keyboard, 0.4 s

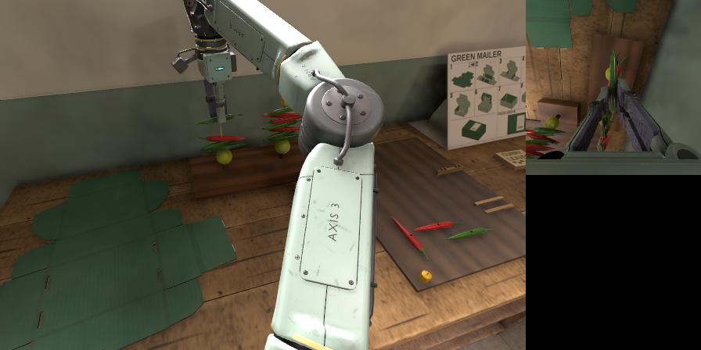R -105 294 575, 0 100 0, -43 0 90, 12. Base. Camera 1356, 0 65 76, 100 0 0

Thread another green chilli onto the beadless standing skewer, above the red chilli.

> f34 x3
